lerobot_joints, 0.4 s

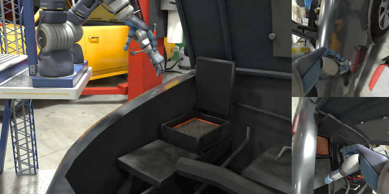R joints 43 1 4 130 52 29 -81, 545 -318 1042, 0 0 -100, 100 0 0, 81, tips 13 -10 103, 18 89 104, 3 90 105, -11 90 102. L joints -12 33 -21 129 -56 -29 -8, 661 149 861, 28 37 -88, -55 82 17, 13, tips 13 -27 104, 20 -54 105, 5 -51 105, -9 -36 47. Torso joints 513. Camera 516 -1355 1182, 5 95 -29, 100 -4 3
{"right_j1.pos": 43.4, "right_j2.pos": 0.9, "right_j3.pos": 4.1, "right_j4.pos": 130.2, "right_j5.pos": 51.9, "right_j6.pos": 28.8, "right_j7.pos": -81.5, "right_grip.pos": 100, "right_thumb_x.pos": 12.5, "right_thumb_y.pos": -10.3, "right_thumb_z.pos": 103.3, "right_index_x.pos": 17.8, "right_index_y.pos": 89.0, "right_index_z.pos": 104.3, "right_middle_x.pos": 3.3, "right_middle_y.pos": 89.6, "right_middle_z.pos": 105.3, "right_ring_x.pos": -10.6, "right_ring_y.pos": 89.9, "right_ring_z.pos": 102.2, "left_j1.pos": -11.7, "left_j2.pos": 33.4, "left_j3.pos": -20.6, "left_j4.pos": 129.3, "left_j5.pos": -56.3, "left_j6.pos": -28.8, "left_j7.pos": -8.4, "left_grip.pos": 16, "left_thumb_x.pos": 13.0, "left_thumb_y.pos": -26.9, "left_thumb_z.pos": 104.3, "left_index_x.pos": 19.6, "left_index_y.pos": -54.0, "left_index_z.pos": 105.1, "left_middle_x.pos": 5.5, "left_middle_y.pos": -51.4, "left_middle_z.pos": 105.0, "left_ring_x.pos": -8.5, "left_ring_y.pos": -35.8, "left_ring_z.pos": 47.1, "t1.pos": 513.3}

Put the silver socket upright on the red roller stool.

{"right_j1.pos": 43.4, "right_j2.pos": 0.9, "right_j3.pos": 4.1, "right_j4.pos": 130.2, "right_j5.pos": 51.9, "right_j6.pos": 28.8, "right_j7.pos": -81.4, "right_grip.pos": 100, "right_thumb_x.pos": 12.5, "right_thumb_y.pos": -10.3, "right_thumb_z.pos": 103.3, "right_index_x.pos": 17.8, "right_index_y.pos": 89.0, "right_index_z.pos": 104.3, "right_middle_x.pos": 3.3, "right_middle_y.pos": 89.6, "right_middle_z.pos": 105.3, "right_ring_x.pos": -10.6, "right_ring_y.pos": 89.9, "right_ring_z.pos": 102.2, "left_j1.pos": -1.9, "left_j2.pos": 51.5, "left_j3.pos": -24.4, "left_j4.pos": 124.0, "left_j5.pos": -49.3, "left_j6.pos": -46.3, "left_j7.pos": -21.3, "left_grip.pos": 0, "left_thumb_x.pos": 13.1, "left_thumb_y.pos": -33.4, "left_thumb_z.pos": 102.9, "left_index_x.pos": 19.4, "left_index_y.pos": -50.9, "left_index_z.pos": 104.3, "left_middle_x.pos": 5.2, "left_middle_y.pos": -48.8, "left_middle_z.pos": 103.7, "left_ring_x.pos": -8.5, "left_ring_y.pos": -35.4, "left_ring_z.pos": 47.9, "t1.pos": 513.2}
